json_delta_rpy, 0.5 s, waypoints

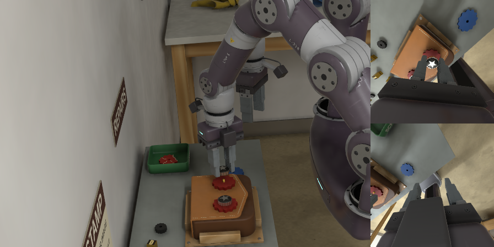R 261 -323 139, 0 -1 -100, -47 -88 0, 62. L 349 -107 103, 1 0 -100, -88 -47 -1, 29. Base. Camera 333 1141 857, 7 -89 -45, -100 -3 -9

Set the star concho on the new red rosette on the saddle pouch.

{"right": {"position": {"x": -0.1, "y": -0.1, "z": -0.1}}, "left": {"position": {"x": -0.3, "y": 2.2, "z": -7.2}, "rotation": {"roll": 0.1, "pitch": -0.1, "yaw": 0.1}, "grip": 0.21}, "base": {"forward": -0.2, "left": 0.0, "turn_left": 0.0}}
